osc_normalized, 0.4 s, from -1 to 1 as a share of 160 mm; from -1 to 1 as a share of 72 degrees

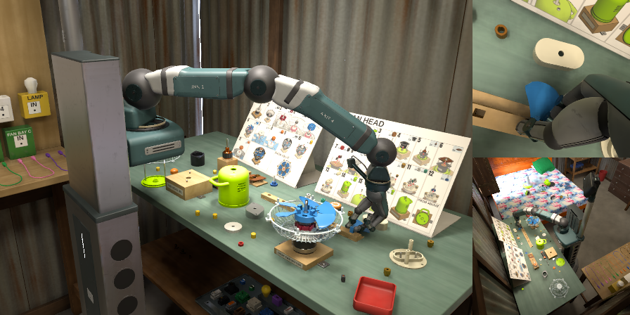R 441 -491 26, -56 22 -80, 75 -28 -60, 0, tips 43 34 123, 20 42 117, 5 40 64. Base. Camera -470 -1103 615, 58 74 -33, 79 -62 0

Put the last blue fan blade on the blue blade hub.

[0.000, -0.002, 0.106, 0.000, 0.000, 0.000, 1.00, 0.000, 0.000, 0.000, 0.000, 0.000, 0.000, 0.000, 0.000, 0.000, 0.000, 0.000, 0.000]
